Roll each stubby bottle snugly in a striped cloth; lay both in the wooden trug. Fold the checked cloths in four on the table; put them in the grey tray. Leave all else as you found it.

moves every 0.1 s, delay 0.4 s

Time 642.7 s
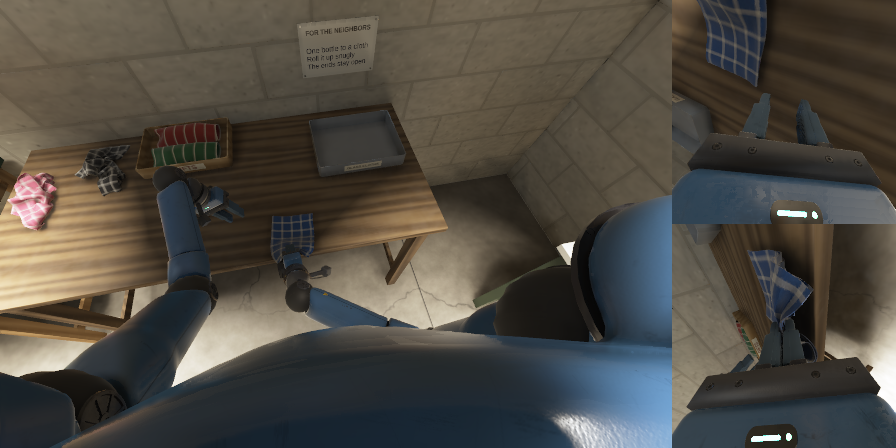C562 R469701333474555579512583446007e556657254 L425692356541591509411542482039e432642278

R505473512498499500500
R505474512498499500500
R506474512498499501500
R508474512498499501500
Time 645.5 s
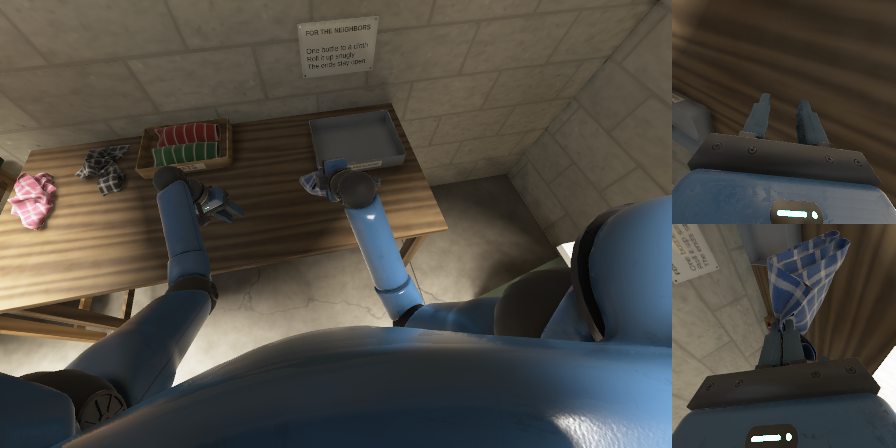C562 R497648366468563571513577437007e549655267 L425692356541591508411542482039e432642278

hold
hold
hold
hold
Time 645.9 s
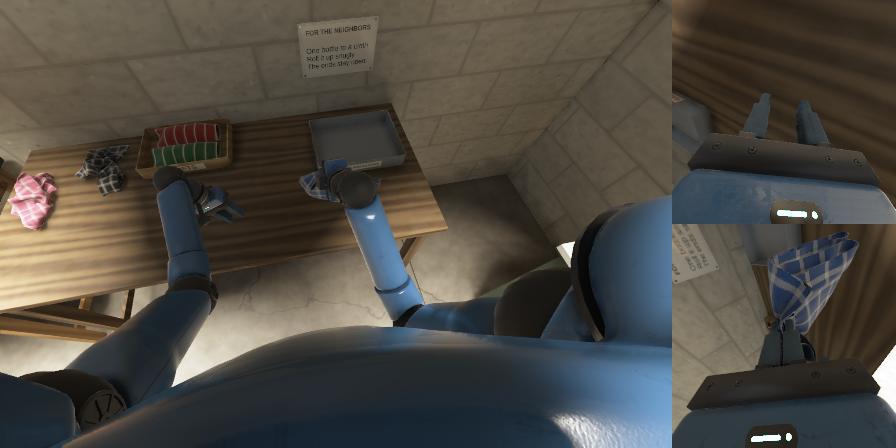C562 R497648366468563571513577437007e549655267 L425692356541591508411542482039e432642278

hold
hold
hold
hold
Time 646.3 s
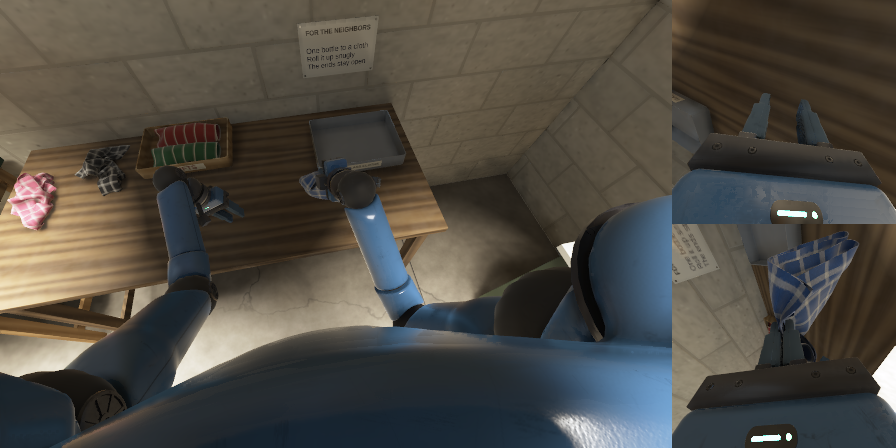C562 R497648366468563571513577437007e549655267 L425692356541591508411542482039e432642278

B501500500
B505499500
B510497500
B516494500
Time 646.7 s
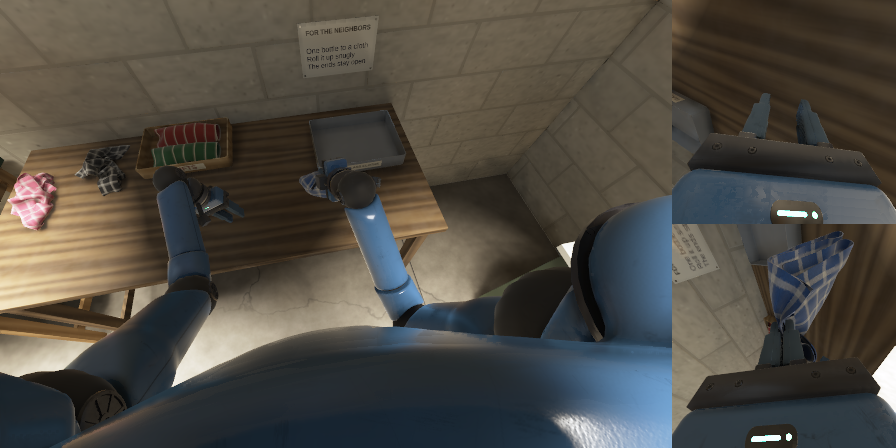C562 R497648366468563571513577437007e549655267 L425692356541591508411542482039e432642278

B522493500
B527492500
B529491500
B531489500
